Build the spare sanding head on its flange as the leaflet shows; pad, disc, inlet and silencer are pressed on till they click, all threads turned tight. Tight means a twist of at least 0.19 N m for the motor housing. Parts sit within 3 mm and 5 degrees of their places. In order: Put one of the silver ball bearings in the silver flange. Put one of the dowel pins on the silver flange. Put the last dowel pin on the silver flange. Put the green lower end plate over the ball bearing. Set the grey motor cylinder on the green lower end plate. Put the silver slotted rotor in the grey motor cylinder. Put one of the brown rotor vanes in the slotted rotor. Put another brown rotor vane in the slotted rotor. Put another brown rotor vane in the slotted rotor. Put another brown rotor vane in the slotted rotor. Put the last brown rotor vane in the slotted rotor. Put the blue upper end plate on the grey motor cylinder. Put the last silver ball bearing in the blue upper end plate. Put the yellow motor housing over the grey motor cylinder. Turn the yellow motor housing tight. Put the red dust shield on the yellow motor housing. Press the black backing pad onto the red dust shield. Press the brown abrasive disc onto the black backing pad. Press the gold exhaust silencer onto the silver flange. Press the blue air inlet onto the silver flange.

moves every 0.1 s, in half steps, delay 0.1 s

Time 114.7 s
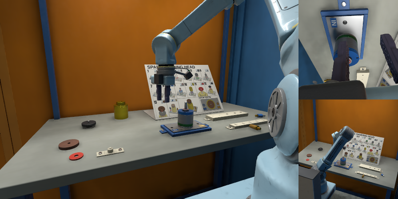C510 R513528389501600500450500587047e575436355

R425498572500504500500
R424498578501504502500
R425500579501504502500
R426504577501504502500
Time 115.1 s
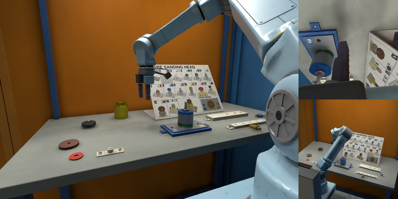C510 R495527404501600500453500588057e562446368

R425506575500504500500
R428510573500504500500e420562535
R429512570503504501500e420564531
R443510556e432554520
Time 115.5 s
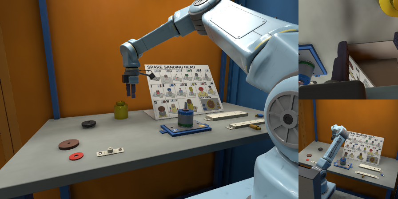C510 R479529421500600499456501590057e544458376

R459506536
R481504519500502500500
hold
hold
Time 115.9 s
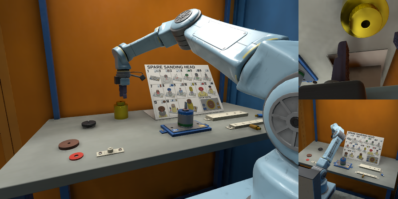C510 R469530429500600500458500591057e533467379

hold
R489516498501500502500
R478532495
R481536496
